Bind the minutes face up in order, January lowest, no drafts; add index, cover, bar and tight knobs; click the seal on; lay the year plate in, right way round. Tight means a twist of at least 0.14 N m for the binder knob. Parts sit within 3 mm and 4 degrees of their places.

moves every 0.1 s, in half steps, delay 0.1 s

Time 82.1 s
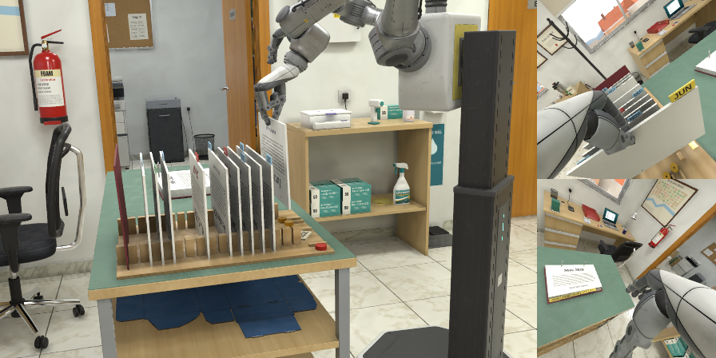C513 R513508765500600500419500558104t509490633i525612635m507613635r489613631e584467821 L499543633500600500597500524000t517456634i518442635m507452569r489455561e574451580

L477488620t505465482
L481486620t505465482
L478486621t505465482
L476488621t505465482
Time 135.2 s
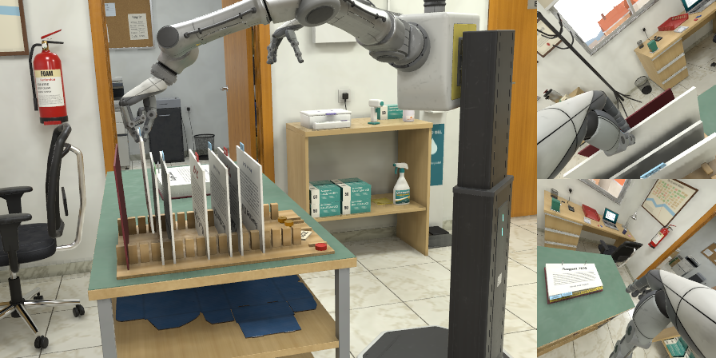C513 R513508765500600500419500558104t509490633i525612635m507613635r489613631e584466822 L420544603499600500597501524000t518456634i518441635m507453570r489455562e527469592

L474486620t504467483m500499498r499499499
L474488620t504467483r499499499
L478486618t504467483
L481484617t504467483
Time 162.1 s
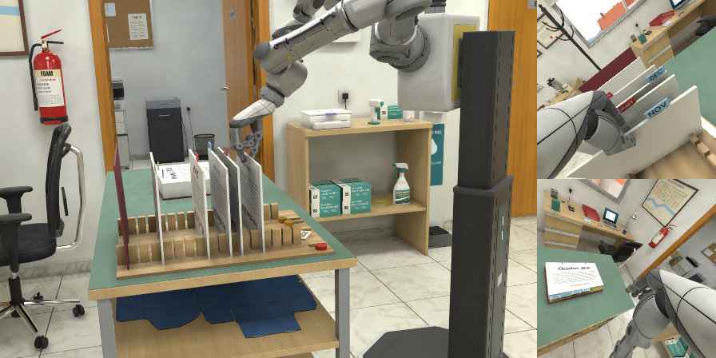C513 R513508765500600500419500558104t509490633i525612635m507613635r489613631e584467821 L484563611500600500597500524000t517458635i518440636m507453580r489457572e572470573

Lt503475488i505526487m500500496r500500497
Lt505464481i507535479
Lt504465482i507533481m500500497r500500497
L504490501t504465482i507533481m500500497r500500497
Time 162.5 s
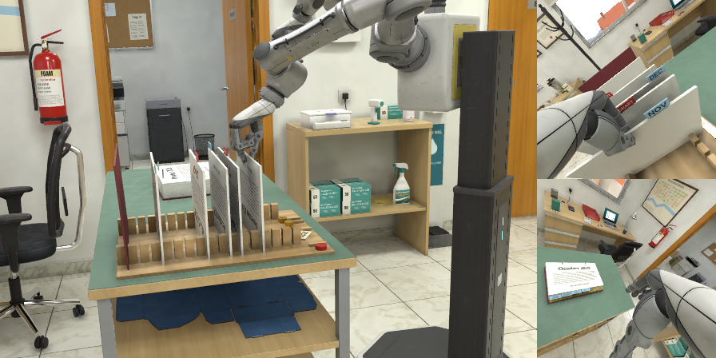C513 R513508765500600500419500558104t509490633i525612635m507613635r489613631e584467821 L484563611500600500597500524000t517457634i518442635m507453577r489456569e572470573

L504462501t504465482m500500497r500500497
L502430504t504465482m500500497r500500497
L499410523t504465482m500500497r500499497e514490500
L493412546t504465482m500500497r500499497e493498500
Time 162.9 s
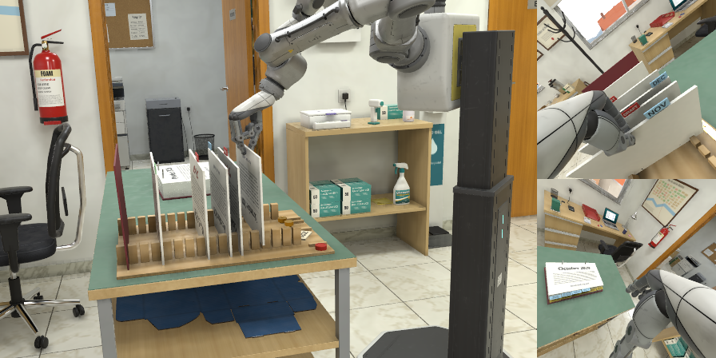C513 R513508765500600500419500558104t509490633i525612635m507613635r489613631e584467821 L484556611500600500597500524000t517457634i518442635m507453574r489456566e576468573

L485440579t504465482m500500497r500499497e447498507
L477472605t504465482m500500497r500499497e407496516
L473488615t504465482m500499497e388496526
L473488615t504465482r500499499
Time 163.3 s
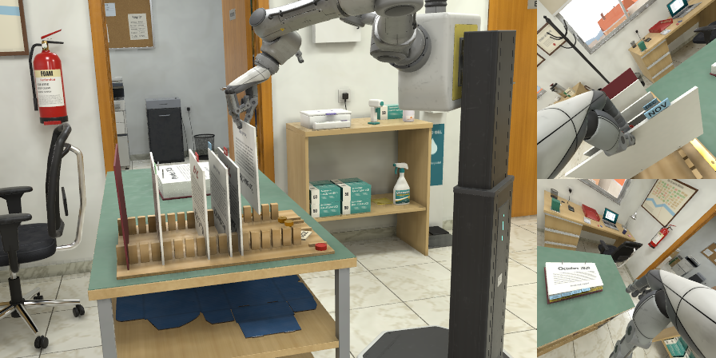C513 R513508765500600500419500558104t509490633i525612635m507613635r489613631e584467821 L481543626500600500597500524000t517457634i518442635m507453570r489455562e567468575

L477486615t504465482r500499499
L480486615t504465482
L480486615t504465482
L477486615501502503500t504465482
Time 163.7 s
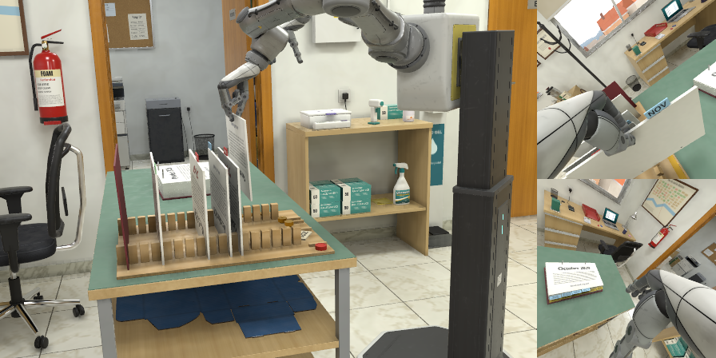C513 R513508765500600500419500558104t509490633i525612635m507613635r489613631e584466821 L474541651501600500597500524000t517457634i518442635m507451568r489454560e542466584

L476488617t504465482
L476488614t504465482e401496592
L472488612498500506500t504465482e409490602
L466490610497500512500t504465482e416494610
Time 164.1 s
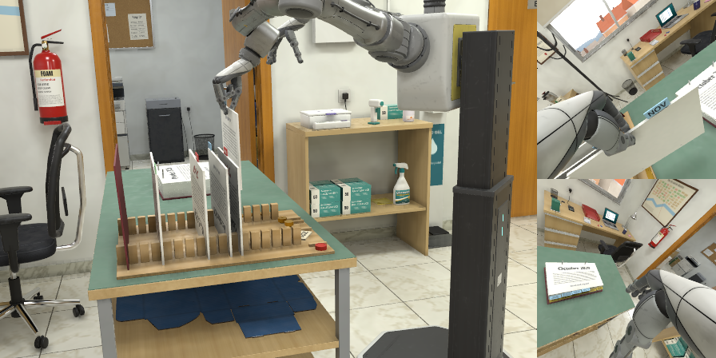C513 R513508765500600500419500558104t509490633i525612635m507613635r489613631e584466821 L468539676500600500597500523000t517457634i518442635m507451568r489454560e519466601

L460494606497498519500t504465482
L454498604495498525500t504465482
L450498602493498532500t504465482
L449500601492498533500t504465482
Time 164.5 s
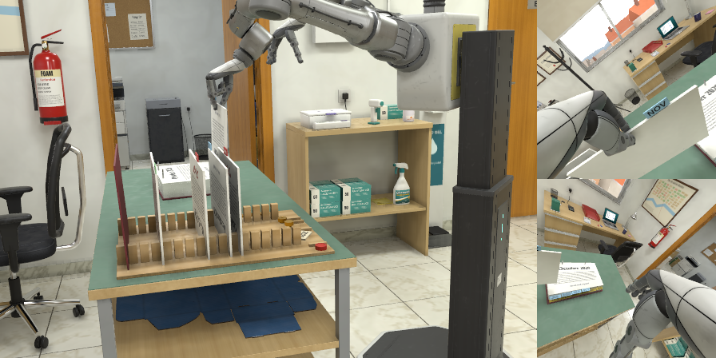C513 R513508765500600500419500558104t509490633i525612635m507613635r489613631e584466821 L458539699488599496596513524000t517457634i518442635m507451568r489454560e503465625

L447502599491498535500t504465482
L444502600491498535500t504465482
L446500601491498535500t504466482e477522630
L447502599491498535500t504466482e486526631
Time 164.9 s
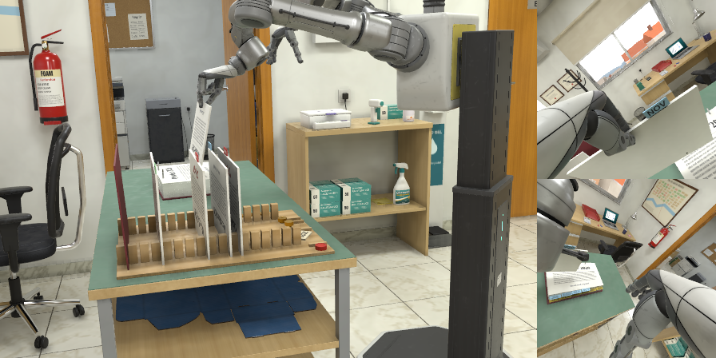C513 R513508765500600500419500558104t509490633i525612635m507613635r489613631e584466821 L445539721465593489590537524000t517457634i518442635m507451568r489454560e493469651

L448502595492500536500t504466482
L448502591492500533500t504466482
L455502581493498529500t504467483i507534480e514526618
L462502571494498527500t504467483e523516615
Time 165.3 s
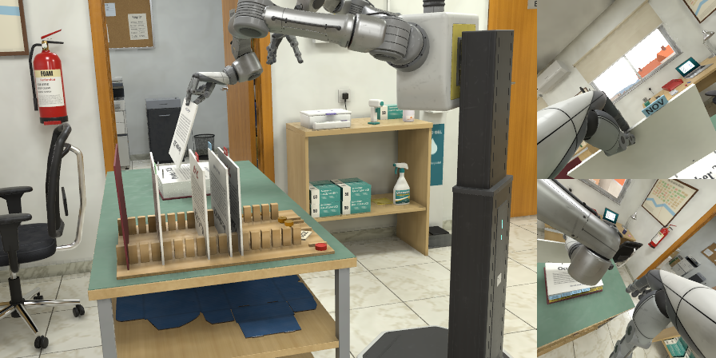C513 R513508765500600500419500558104t509490633i525612635m507613635r489613631e584466821 L432540742445582483579558522000t518456634i518442636m507451568r489454560e492475678

L470508555496500524500t504467483e525518599
L480514537495502521500t504467483e521524582
L490520518496502517500t504467483e515528556
L497520505497500512500t504467483e512526539
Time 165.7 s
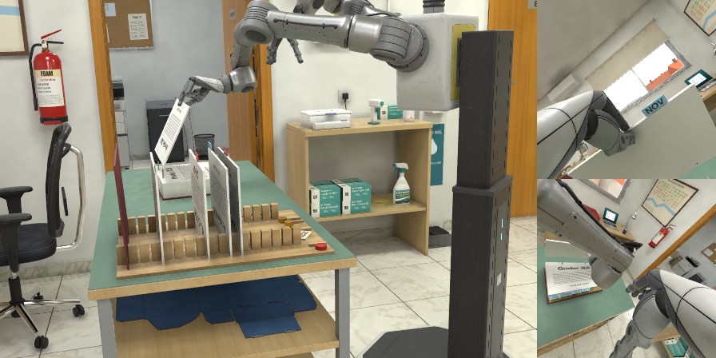C513 R513508765500600500419500558104t509490633i525612635m507613635r489613631e583466821 L424543755432571479568571520000t518456633i518441636m507451568r489454560e496478699

L499516497t503468483e508520527
L502510497t503468484e508508520
Lt503468484e508502517
L504500498t503468484
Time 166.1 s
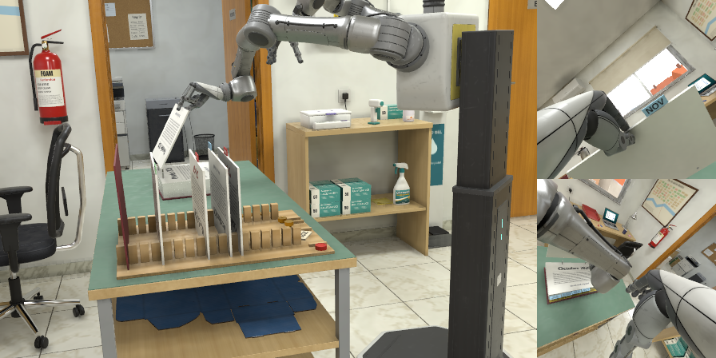C513 R513508765500600500419500558104t509490633i525612635m507613635r489613631e583466821 L423547756429567478564574519000t518455633i518441636m507451568r489454560e498480704

Lt503468484
L503498499t503468484
Lt503468484
Lt503468484
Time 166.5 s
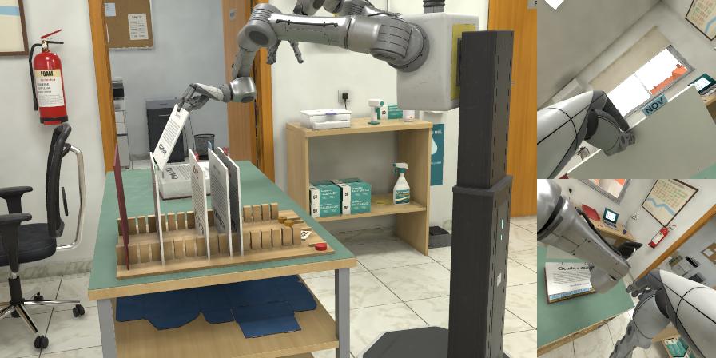C513 R513508765500600500419500558104t509490633i525612635m507613635r489613631e583466821 L423547756429567478564574519000t518455633i518441636m507452568r489454560e499480705

Lt503468484
Lt503468484
Lt503468484
Lt503468484
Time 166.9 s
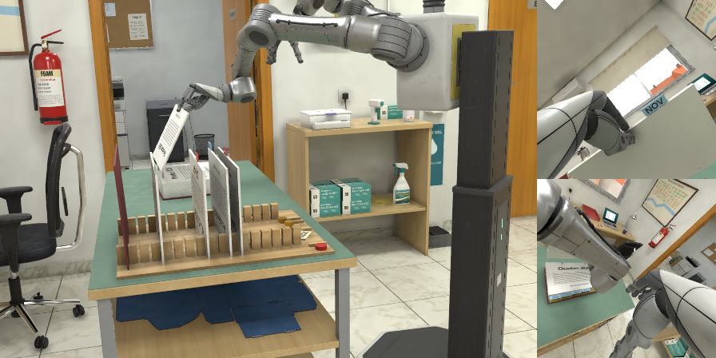C513 R513508765500600500419500558104t509490633i525612635m507613635r489613631e583466821 L423547756429567478564574519000t518455633i518441636m507451568r489454560e499480705

Lt503468484
L506496499t503468484
Lt503468484
Lt503468484i507535479
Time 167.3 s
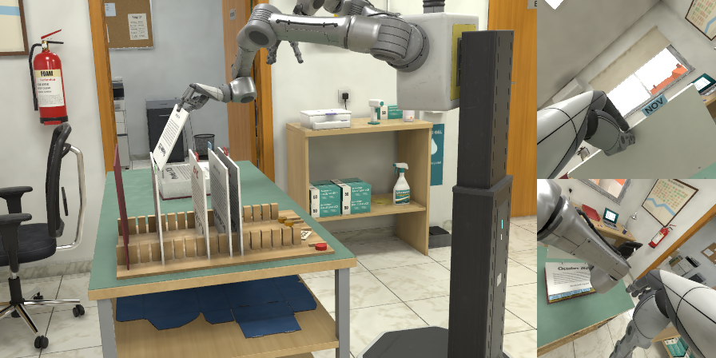C513 R513508765500600500419500558104t509490633i525612635m507613635r489613631e583466821 L423547755429567478564574519000t518455633i518441636m507451568r489454560e499480705

Lt503468484
Lt503468484
L502506497499500504500t503468484
L500526493497500508500t503468484
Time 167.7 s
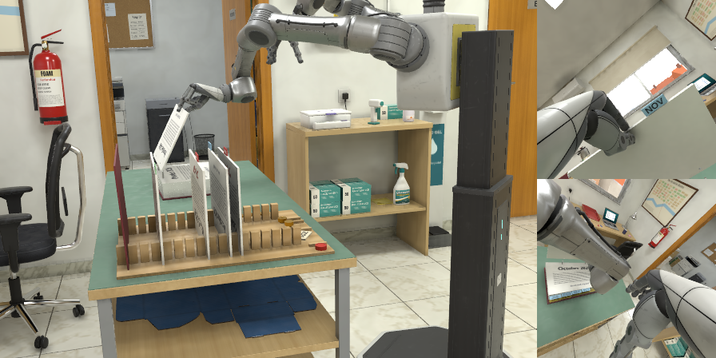C513 R513508765500600500419500558104t509490633i525612635m507613635r489613631e583466821 L423547755429567478564574519000t518455633i518441636m507452568r489454560e499480705

L511542498496500509500t503468484
L533544505498500511500t503468484
L553540514498500511500t503468484e520538545
L561538517497500512500t503468484e529534556
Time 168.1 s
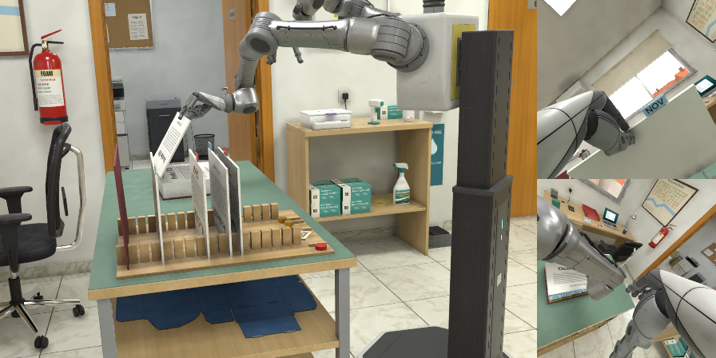C513 R513508765500600500419500558104t509490633i525612635m507613635r489613631e583466821 L425555755425563477560578518000t518455633i518441636m507452568r489454560e500486708

L561538517495500514500t503468484i507536479e532540556
L556542517495500514500t503468484
L550548515495498514500t503468483
L543550515495498514500t503467483e541562550
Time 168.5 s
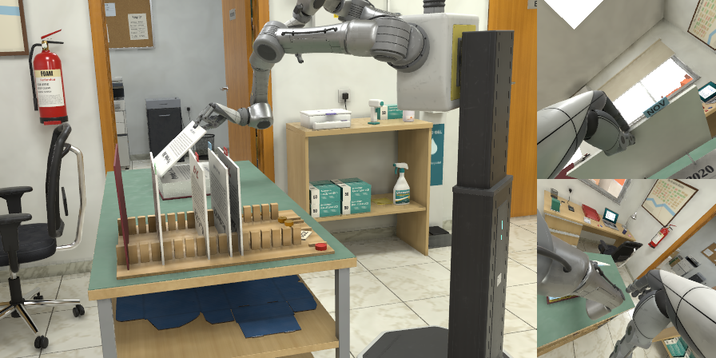C513 R513508765500600500419500558104t509490633i525612635m507613635r489613631e583466821 L437564759420555476552584515000t517456634i518442635m507452568r489454560e505494719

L539554514495500514500t503467483e543568544
L535556512495500514500t503467483e541580533
L530558509497500512500t503466483i507534480
L518558505498500511500t504466483
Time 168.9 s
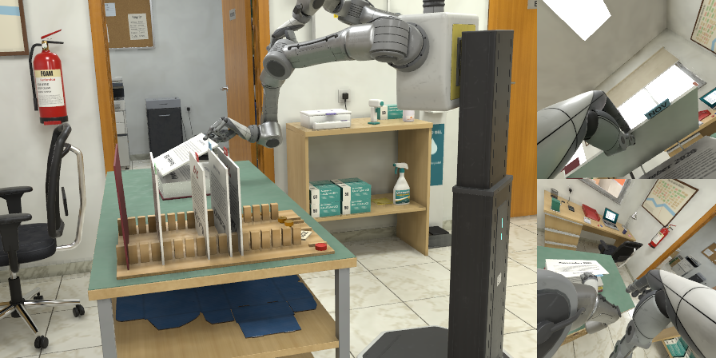C513 R513508765500600500419500558104t509490633i525612635m507613635r489613631e583466821 L444576762415545474543589513000t517457634i518442635m507452568r489454560e513508727

L512544501498500506500t504466483
L507518500t504465482
L504502498t504465482
Lt504465482
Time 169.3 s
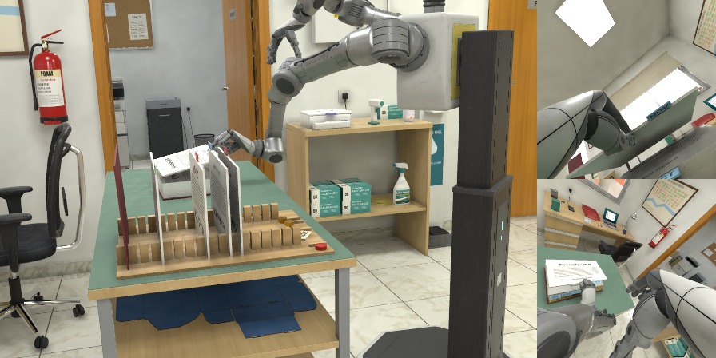C513 R513508765500600500419500558104t509490633i525612635m507613635r489613631e583466821 L446586763412540473538592512000t517458634i518443635m507452568r489454560e519520730

Lt504465482
L504500498t501481493i503518492
L508506498t500499500i500501500
L506518499501500496500t500501500i498500500
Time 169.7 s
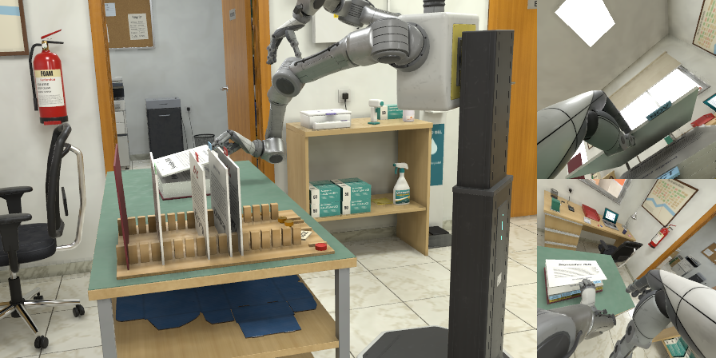C513 R513508765500600500419500558104t509490633i525612635m507613635r489613631e583466821 L446586762412540473538592512000t517458634i520443635m507452568r489454560e519521730

L499530497503500492500i494499499
L501532496503500488500t500499499i498499499
L507518500505502486500t500499499
L507508500505502486500t500503499i499494500m500500501r500500501
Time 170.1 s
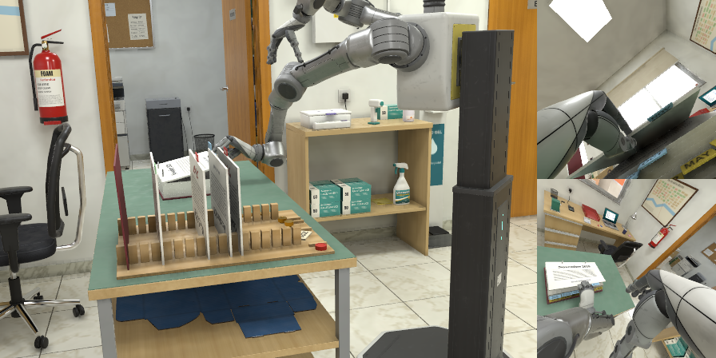C513 R513508765500600500419500558104t509490633i525612635m507613635r489613631e583466821 L446592762415545474543589513000t516462635i518442635m507452568r489454560e520524729

L499506497503500488500i499494500m500499504r500502505
L507506500505500482500t500503499i499495501m500500505r500503507
L532504507509500472500t500500499m500502508r500503507
L553490507510498471500t500499500i500502501m500502509r500501507
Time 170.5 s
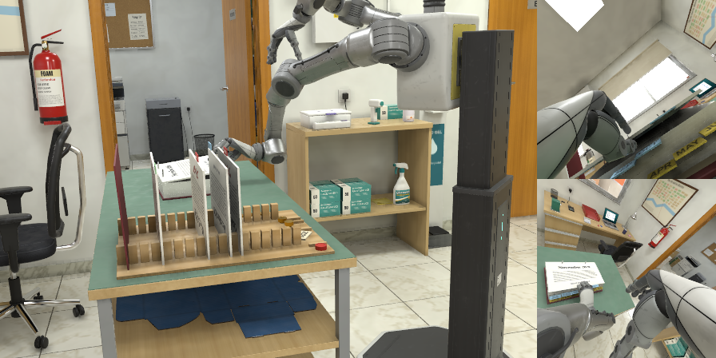C513 R513508765500600500419500558104t509490633i525612635m507613635r489613631e583466821 L447595763420555476553583516007t516466634i517436635m507451571r489456564e517521728

L563476499509498477500t501492499i501506498m500501506r500500504
L552462473507494478500t502484496i503514495m499500500r500499500
L526450433510488478500t500500501i500499500m500500501r500500501
L505444407511484476500t499504501m500500501r500500501
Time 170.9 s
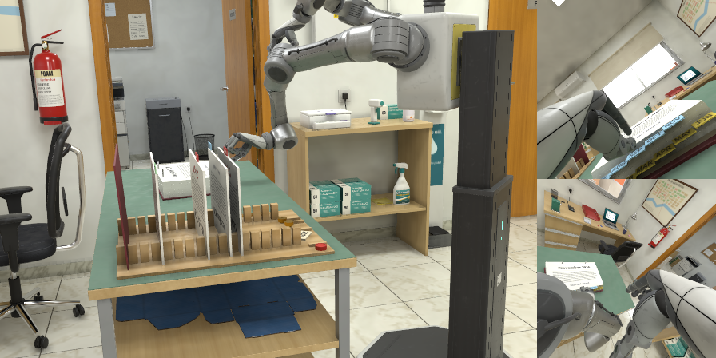C513 R513508765500600500419500558104t509490633i525612635m507613635r489613631e583466821 L459592762432570479567571522000t517459633i518442634m507453579r489457570e511507725

L498444397511484476500t499502501i499498501m500499500r500499500
L496444396511484476500t500501501i500498501m500500501r500500501
L496444396510484478500i500499500
L498442397510484478500t500501500e463434383
